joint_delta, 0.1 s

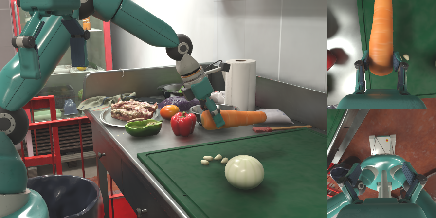R joints -47 23 74 -14 98 47, 371 13 336, 0 0 -100, 0 -100 0, 96. L joints 47 16 93 -16 31 -1, 421 625 108, 35 28 -90, 62 -78 0, 52. Torso joints 542. Camera 734 -443 422, -39 89 -25, 92 40 -3

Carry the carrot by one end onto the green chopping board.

L454562415461529564482
